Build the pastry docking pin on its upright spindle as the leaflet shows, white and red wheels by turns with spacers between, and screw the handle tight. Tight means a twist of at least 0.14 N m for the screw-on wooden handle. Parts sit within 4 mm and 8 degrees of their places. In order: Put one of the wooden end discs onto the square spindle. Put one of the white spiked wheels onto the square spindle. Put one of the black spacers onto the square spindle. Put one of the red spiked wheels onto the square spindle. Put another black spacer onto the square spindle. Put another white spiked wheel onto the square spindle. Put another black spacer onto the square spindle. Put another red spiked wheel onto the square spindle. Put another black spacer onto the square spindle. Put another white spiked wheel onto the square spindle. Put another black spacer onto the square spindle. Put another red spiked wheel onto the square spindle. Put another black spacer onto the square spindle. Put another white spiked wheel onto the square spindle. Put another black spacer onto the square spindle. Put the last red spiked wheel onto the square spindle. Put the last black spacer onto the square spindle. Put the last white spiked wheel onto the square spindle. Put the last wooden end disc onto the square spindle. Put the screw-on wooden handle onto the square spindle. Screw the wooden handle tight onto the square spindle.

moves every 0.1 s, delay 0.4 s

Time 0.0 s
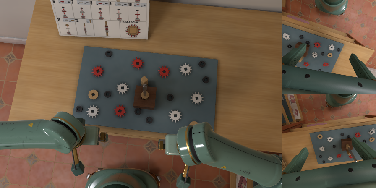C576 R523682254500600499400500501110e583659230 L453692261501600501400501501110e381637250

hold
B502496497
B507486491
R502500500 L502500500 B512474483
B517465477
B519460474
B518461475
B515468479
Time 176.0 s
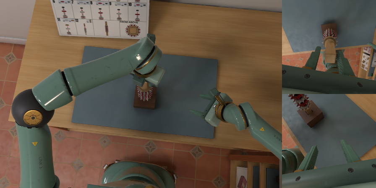C576 R545739295452582532555500583059e620686225 L496701309500600499592500461042e433642274

hold
hold
hold
L500500500501502500500
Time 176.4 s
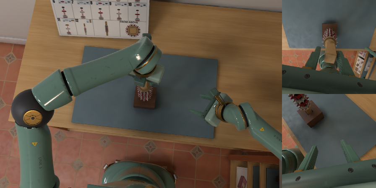C576 R545739295452582532555500583059e620686225 L496700309500600499595500469042e432642274

L500500500501519500500
L499500500500539500500
L499500500500549500500
L500500500500551499500
L500500499499551499500
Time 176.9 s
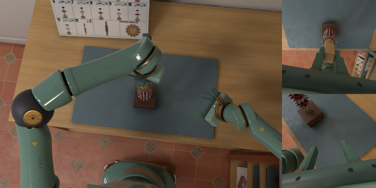C576 R545738295452582532555500583059e620686225 L496700309500600500595500468024e433642274

L500500499499551500500
L500500499500551500500e501500500
L500500499500551499500
L499500499499551499500
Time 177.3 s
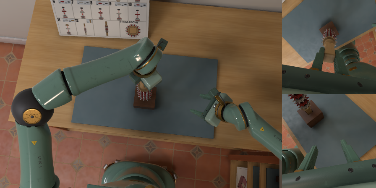C576 R545739295452582532555500583059e620686225 L496701309500600500556500417024e432643275

L499500499499550499500
L500500499499547500500
L500500499499544500500
L500500499499537500500
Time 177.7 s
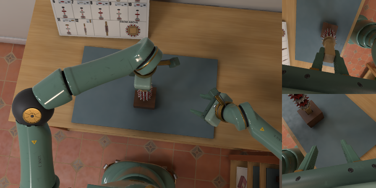C576 R545738295452582532555500583059e620686225 L496701309500600500483500402024e432644275

L499500499499531500500
L499500499499524500500
L499500499499519500500
L500500500500515500500
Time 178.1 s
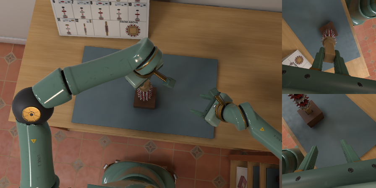C576 R545739295452582532555500583059e620686225 L496701309500600500423500436024e431645276

L499500500500511500500
L499500500500506500500
hold
hold
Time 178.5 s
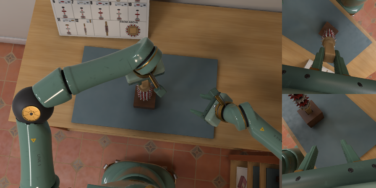C576 R545739295452582532555500583059e620686225 L496701309500600500405500469024e431645276

L499500499500501501531
L499498499
L500490499
L500481499
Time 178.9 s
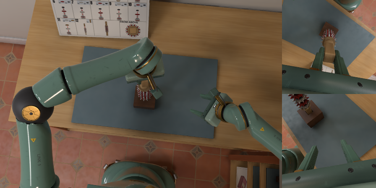C576 R545739295452582532555500583059e620686225 L496701309500600500402500479024e431646277

L497472497
L492467494
L482474486
L473484479
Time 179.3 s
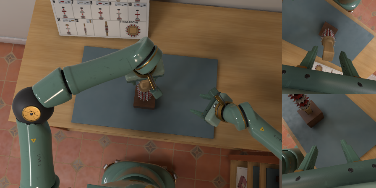C576 R545739295452582532555500583059e620686225 L496699309499600500402499479055e432645276

L467491475e462488488
L467494474
L472496478
L480497483
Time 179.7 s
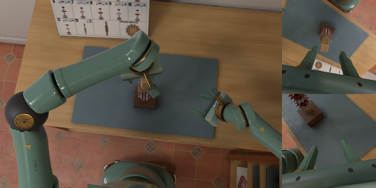C576 R545739295452582532555500583059e620686225 L492687306499600500402499479055e429639272

L489499491
hold
hold
hold
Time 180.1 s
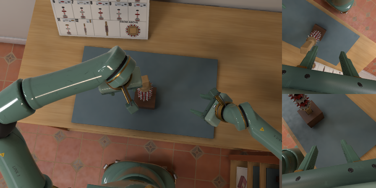C576 R545738295452582532555500583059e620686225 L479684295500600500402500479055e413635267

hold
hold
hold
hold
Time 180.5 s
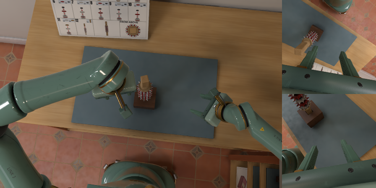C576 R545739295452582532555500583059e620686225 L477684293500600500402500479055e410635266

hold
hold
hold
hold
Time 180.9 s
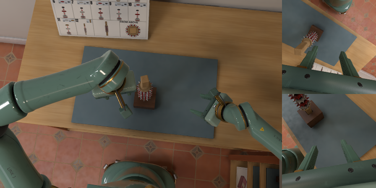C576 R545738295452582532555500583059e620686225 L477684293499600500402499479055e410635266

hold
hold
hold
hold
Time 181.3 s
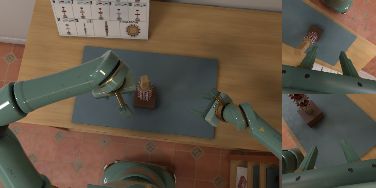C576 R545738295452582532555500583059e620686225 L477684293499600500402499479055e410635266

done
